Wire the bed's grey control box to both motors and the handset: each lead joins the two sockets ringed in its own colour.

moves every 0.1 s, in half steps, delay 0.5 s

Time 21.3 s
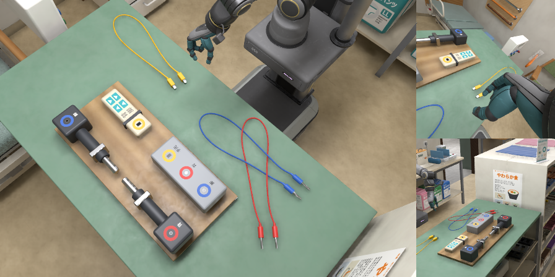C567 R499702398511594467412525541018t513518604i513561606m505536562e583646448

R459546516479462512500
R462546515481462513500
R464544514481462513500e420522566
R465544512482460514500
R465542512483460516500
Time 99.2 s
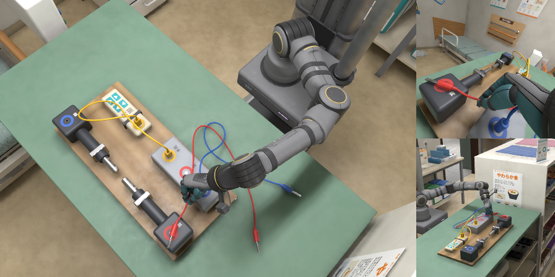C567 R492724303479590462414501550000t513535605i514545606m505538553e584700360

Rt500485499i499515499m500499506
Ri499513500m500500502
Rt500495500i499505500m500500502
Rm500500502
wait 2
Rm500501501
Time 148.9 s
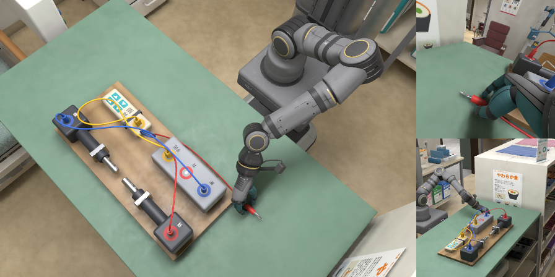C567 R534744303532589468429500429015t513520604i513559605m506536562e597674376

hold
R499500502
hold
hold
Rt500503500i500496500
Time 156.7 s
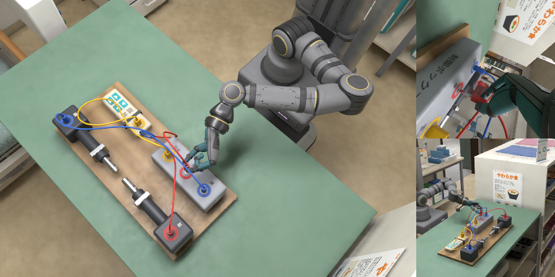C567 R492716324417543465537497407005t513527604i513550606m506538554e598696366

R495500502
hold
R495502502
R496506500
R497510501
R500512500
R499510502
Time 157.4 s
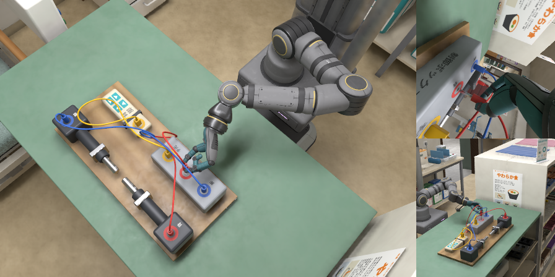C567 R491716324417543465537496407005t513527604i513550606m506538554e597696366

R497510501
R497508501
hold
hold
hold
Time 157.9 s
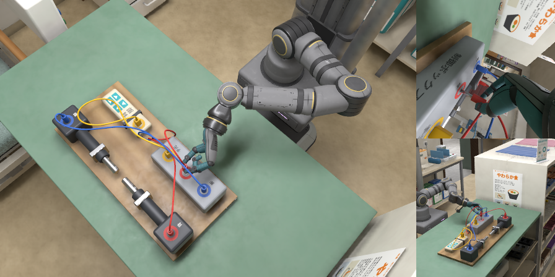C567 R491718324417543465537496407005t513527604i513550606m506538554e597696366

hold
Rt500507498i501491497
R499502502t500512496i502487495
R499506502t501513496i503486495m500500499
R499510502t501514496i503485495
R497512501
R496514503t501515495i502484493
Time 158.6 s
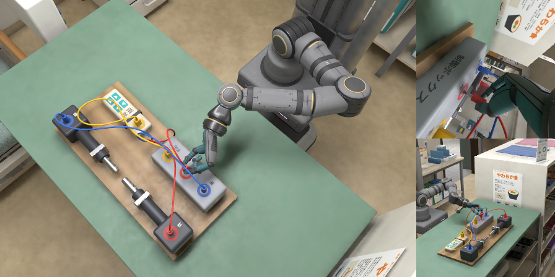C567 R491719324417543465537496407005t513527604i513550606m506538554e597697365

R496518503t502517493i502480491
R496516503t503520492i503477490
R496516503t503523490i503475488
R496518503t503525488i504472485
R496520500t505528487i506470483
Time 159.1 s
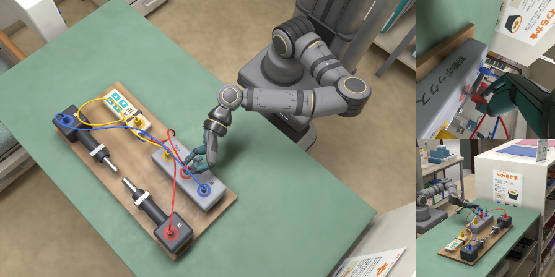C567 R491720324417543465537496407003t513528604i515550606m506538553e597697365

R496522500t506527487
R495526502
R495524502
R495520502
R496516500
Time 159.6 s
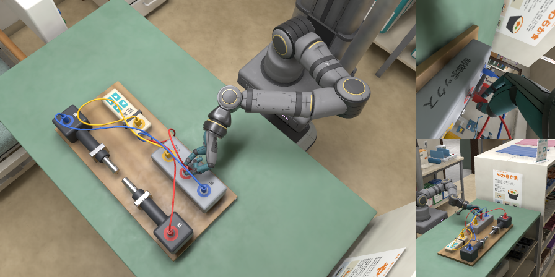C567 R491723324417543464537496407002t511529604i513550606m506538553e597698365

R496516500
hold
hold
hold
R496506500t506527487
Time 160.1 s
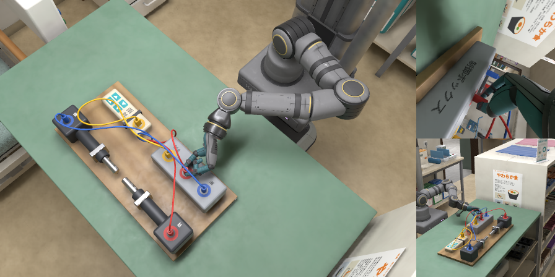C567 R491725324417542464537496407002t511529604i513550606m506538553e597700365

R495500502
R496496500
R495494502
R495494502
hold
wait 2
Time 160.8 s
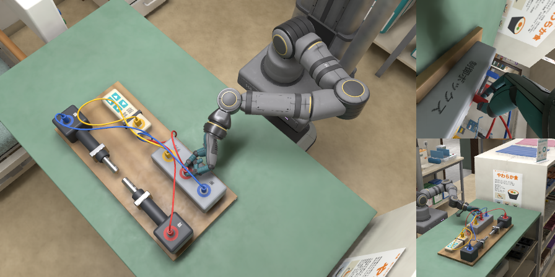C567 R491725324417543464537496407002t510529604i513550606m506538553e597700365

R497498501t501515495i502484494
R497500501t499500500i500499500
R497502501t500499500i500501500
Rt500499500i500501500
Rt500498499i500501499
Rt500498500i500502500
Rt501492500i500508499m500500502
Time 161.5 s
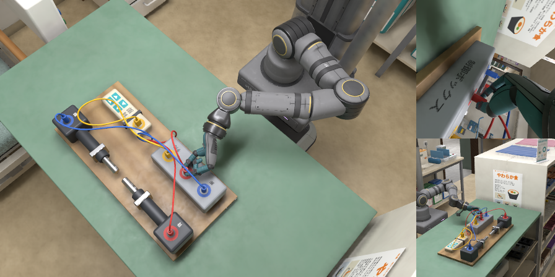C567 R491725324417543465537496407003t512529604i513550606m506538553e597699365

R497500501t501494500m500497504
Rt501496500i500504499m499498506
Rm499499506
Rm500501505
R501498503t500496501i500504501m500501503
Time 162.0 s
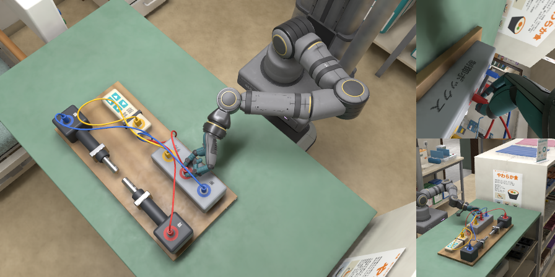C567 R491725324417543465537496407007t512526604i513553606m506538553e597699365

R513486506t500490501i500509501
R529470514t500485500i500514500
R543450521t500483500i500517500
R552432525t500486500i500513500
R553414523
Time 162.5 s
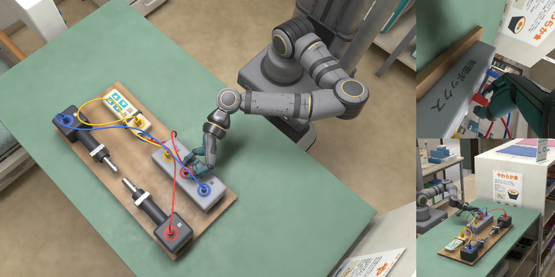C567 R491725324417543465537496407015t513520604i513559605m505536561e596699365

R550404522
R534406517
R519420511
R506442505
R501462503
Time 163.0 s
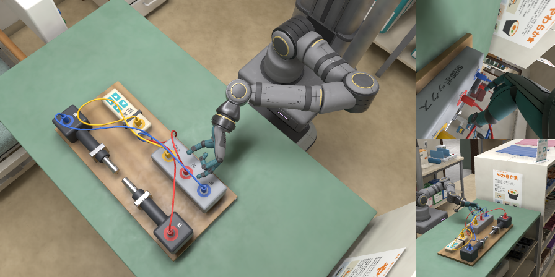C567 R498717327417543465537496407044t513501605i513578606m505536562e604696369

R499480502
hold
hold
hold
hold
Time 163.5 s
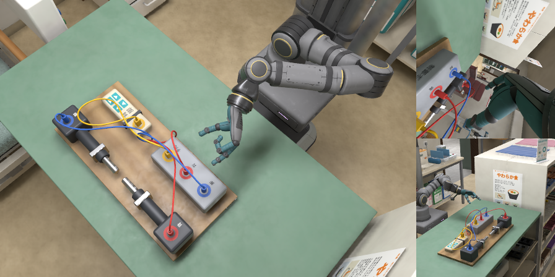C567 R506699330417543465537496407049t513497605i513581606m505536562e610691376

hold
hold
R496500498
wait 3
R499500502
hold
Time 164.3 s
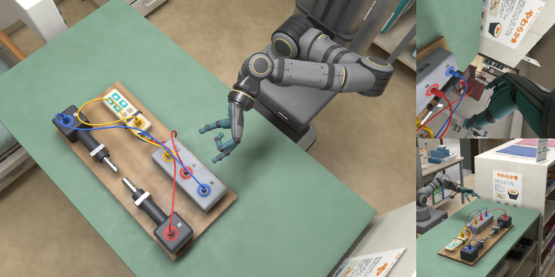C567 R506696330417543465537496407049t513497605i513581606m505536562e610690376

hold
R497500501
hold
hold
hold
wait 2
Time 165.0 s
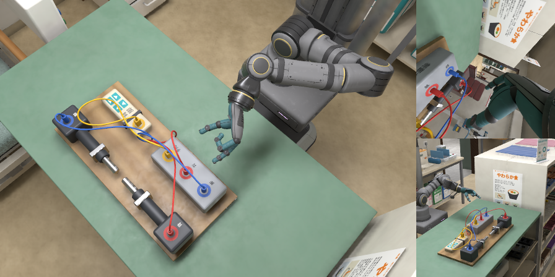C567 R506696330417543465537496407049t513497605i513581606m505536562e610690376

hold
hold
hold
hold
hold
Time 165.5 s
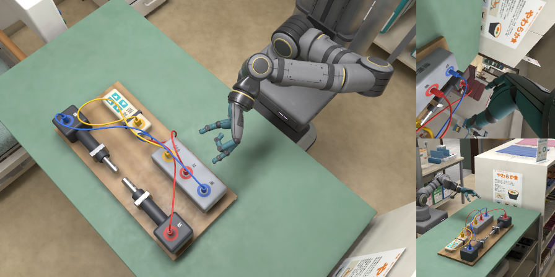C567 R506696330417543465537496407049t513497605i513581606m505536562e610690376

done
